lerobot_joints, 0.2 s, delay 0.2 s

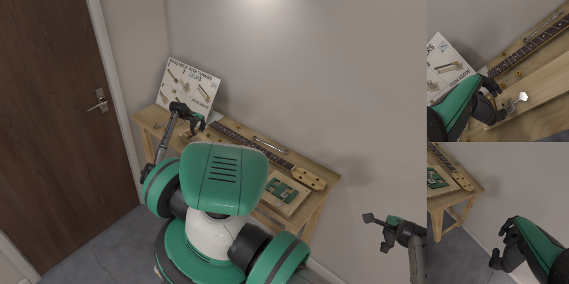R joints 39 130 -32 128 122 -38 -2, 391 -377 1068, 0 0 -100, 98 22 0, 18, tips 17 24 106, 17 70 108, 7 43 74, -10 41 66, -21 39 59. L joints 23 44 25 92 47 -89 -15, 493 538 951, 0 0 -100, -100 -4 0, 36, tips 15 -22 124, 24 -72 125, 6 -72 126, -10 -41 66, -21 -39 60. Torso joints 248. Base. Camera -319 -311 1890, 56 51 -65, 67 -74 0
{"right_j1.pos": 39.0, "right_j2.pos": 130.4, "right_j3.pos": -32.0, "right_j4.pos": 127.8, "right_j5.pos": 122.1, "right_j6.pos": -38.3, "right_j7.pos": -1.7, "right_grip.pos": 18, "right_thumb_x.pos": 16.6, "right_thumb_y.pos": 24.0, "right_thumb_z.pos": 106.3, "right_index_x.pos": 17.0, "right_index_y.pos": 69.8, "right_index_z.pos": 107.7, "right_middle_x.pos": 6.5, "right_middle_y.pos": 43.4, "right_middle_z.pos": 73.7, "right_ring_x.pos": -10.1, "right_ring_y.pos": 40.6, "right_ring_z.pos": 65.7, "right_little_x.pos": -21.1, "right_little_y.pos": 39.5, "right_little_z.pos": 59.2, "left_j1.pos": 23.4, "left_j2.pos": 44.4, "left_j3.pos": 25.2, "left_j4.pos": 91.6, "left_j5.pos": 46.6, "left_j6.pos": -88.8, "left_j7.pos": -14.8, "left_grip.pos": 37, "left_thumb_x.pos": 14.7, "left_thumb_y.pos": -21.6, "left_thumb_z.pos": 124.2, "left_index_x.pos": 24.0, "left_index_y.pos": -72.4, "left_index_z.pos": 125.1, "left_middle_x.pos": 6.3, "left_middle_y.pos": -72.5, "left_middle_z.pos": 125.5, "left_ring_x.pos": -9.7, "left_ring_y.pos": -40.6, "left_ring_z.pos": 66.5, "left_little_x.pos": -21.1, "left_little_y.pos": -38.8, "left_little_z.pos": 59.9, "t1.pos": 248.0, "forward.pos": 0.0, "left.pos": 0.0, "turn_left.pos": 0.0}

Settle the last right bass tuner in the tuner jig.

{"right_j1.pos": 39.0, "right_j2.pos": 130.4, "right_j3.pos": -32.0, "right_j4.pos": 127.8, "right_j5.pos": 122.1, "right_j6.pos": -38.3, "right_j7.pos": -1.7, "right_grip.pos": 19, "right_thumb_x.pos": 16.5, "right_thumb_y.pos": 24.1, "right_thumb_z.pos": 106.3, "right_index_x.pos": 17.6, "right_index_y.pos": 70.1, "right_index_z.pos": 107.7, "right_middle_x.pos": 6.5, "right_middle_y.pos": 43.3, "right_middle_z.pos": 73.4, "right_ring_x.pos": -10.2, "right_ring_y.pos": 40.6, "right_ring_z.pos": 65.8, "right_little_x.pos": -20.7, "right_little_y.pos": 39.5, "right_little_z.pos": 59.3, "left_j1.pos": 17.7, "left_j2.pos": 41.2, "left_j3.pos": 26.7, "left_j4.pos": 91.9, "left_j5.pos": 44.7, "left_j6.pos": -84.0, "left_j7.pos": -16.1, "left_grip.pos": 37, "left_thumb_x.pos": 14.9, "left_thumb_y.pos": -21.4, "left_thumb_z.pos": 124.2, "left_index_x.pos": 24.0, "left_index_y.pos": -72.5, "left_index_z.pos": 125.1, "left_middle_x.pos": 6.2, "left_middle_y.pos": -72.1, "left_middle_z.pos": 125.5, "left_ring_x.pos": -9.7, "left_ring_y.pos": -40.7, "left_ring_z.pos": 66.5, "left_little_x.pos": -20.8, "left_little_y.pos": -38.7, "left_little_z.pos": 59.9, "t1.pos": 247.9, "forward.pos": 0.0, "left.pos": -0.1, "turn_left.pos": 0.0}
